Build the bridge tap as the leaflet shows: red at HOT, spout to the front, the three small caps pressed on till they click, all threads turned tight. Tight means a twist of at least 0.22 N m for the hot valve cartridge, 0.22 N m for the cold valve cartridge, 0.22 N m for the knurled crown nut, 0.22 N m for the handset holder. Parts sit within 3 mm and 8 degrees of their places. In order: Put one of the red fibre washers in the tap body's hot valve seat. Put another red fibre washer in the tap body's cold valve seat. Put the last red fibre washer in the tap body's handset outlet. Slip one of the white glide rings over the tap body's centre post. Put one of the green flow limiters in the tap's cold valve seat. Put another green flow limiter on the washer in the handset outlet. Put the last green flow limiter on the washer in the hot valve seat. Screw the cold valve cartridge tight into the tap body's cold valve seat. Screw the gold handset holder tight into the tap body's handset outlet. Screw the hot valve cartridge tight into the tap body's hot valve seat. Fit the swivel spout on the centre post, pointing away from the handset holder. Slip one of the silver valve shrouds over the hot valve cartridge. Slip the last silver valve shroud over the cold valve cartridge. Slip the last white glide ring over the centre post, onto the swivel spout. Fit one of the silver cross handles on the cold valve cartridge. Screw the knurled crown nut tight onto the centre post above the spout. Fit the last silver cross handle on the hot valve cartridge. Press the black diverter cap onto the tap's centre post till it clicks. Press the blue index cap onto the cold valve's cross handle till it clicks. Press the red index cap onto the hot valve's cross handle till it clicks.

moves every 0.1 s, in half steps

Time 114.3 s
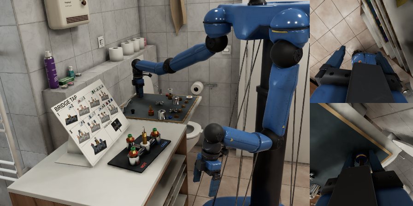C521 R469669731501600500459500591048e525604674 L540682478482598492457500590094e619652515

hold
hold
R500500500
hold
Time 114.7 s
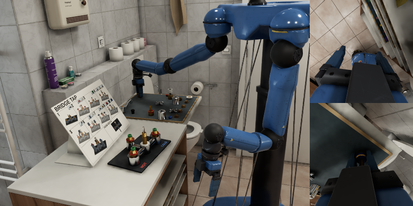C521 R469669731500600500459500591033e525604674 L540682478482598492457500590094e619652515

hold
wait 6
R498502500
hold
hold
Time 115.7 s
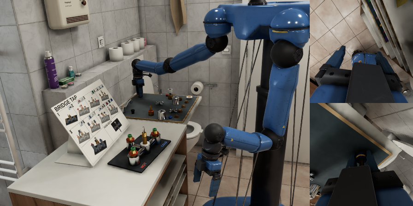C521 R469669731500600500459500591033e525603674 L541682478482598492457500590094e619652515

hold
R500498500 L500496500
R500490500e502494500 L500488500e500490500
R500478500e500478500 L500478500e500476500
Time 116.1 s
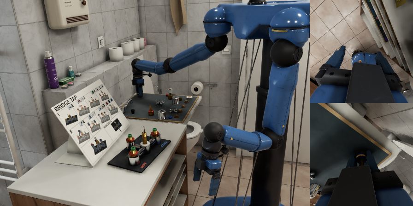C521 R469668731500600500459500591033e525603674 L540680478482598492457500590094e619651515

R500464500e500464500 L500466500e502464500
R502452500e500460500 L502456500e500460500
R502444500e502462500 L502448500e498458498
R500448500e500462500 L500450500e498458498
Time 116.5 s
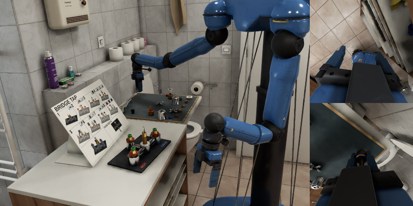C521 R469657731500600500459500591033e525595674 L541669478482598491457500590094e618643515

R500456500e500460500 L500456500e498460500
R500462500e500460500 L500462500e500460500
R500462500e500460500 L500462498e500460500
R500458500e500460500 L502460500e500460500
